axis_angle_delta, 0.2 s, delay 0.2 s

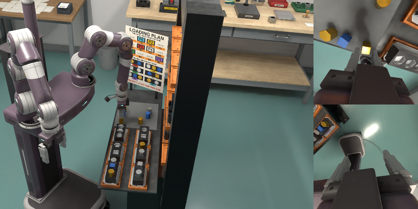R 273 -290 360, 0 1 -100, -1 -100 -1, 94. L 176 382 59, 0 0 -100, 57 -82 0, 35. Base. Camera 1048 -1012 1399, -33 72 -60, 88 46 7

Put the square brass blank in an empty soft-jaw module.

right position: 0.0 0.0 0.0
left position: 0.0 0.0 -3.5; rotation: 0.58 -0.24 0.78 0.6
base: 0.0 0.0 0.0
